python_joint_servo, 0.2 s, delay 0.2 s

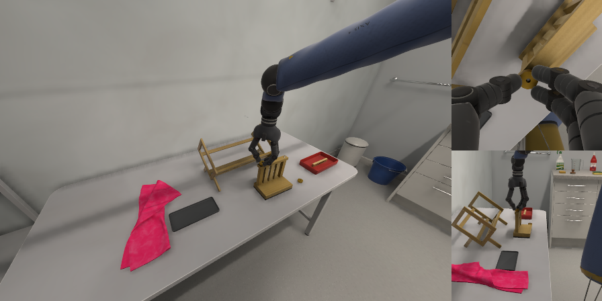R joints 131 13 -127 104 -55 33 -80, 734 15 187, 0 1 -100, -21 -98 -1, 12, tips 0 -18 176, 15 16 177, -15 17 177. Torso joints 510. Base. Camera 142 22 597, 81 23 -54, 27 -96 0
arm.servo_j([2.293, 0.222, -2.215, 1.810, -0.953, 0.575, -1.392])
arm.gripper.move(0.012)
arm.move_thumb(0.000, -0.018, 0.176)
arm.move_index(0.015, 0.016, 0.177)
arm.move_middle(-0.015, 0.017, 0.177)
torso.move(0.510)
base.move(0.000, 0.000, 0.000)

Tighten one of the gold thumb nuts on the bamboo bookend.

arm.servo_j([2.228, 0.256, -2.122, 1.797, -1.070, 0.534, -0.608])
arm.gripper.move(0.009)
arm.move_thumb(0.000, -0.016, 0.175)
arm.move_index(0.015, 0.014, 0.177)
arm.move_middle(-0.015, 0.016, 0.177)
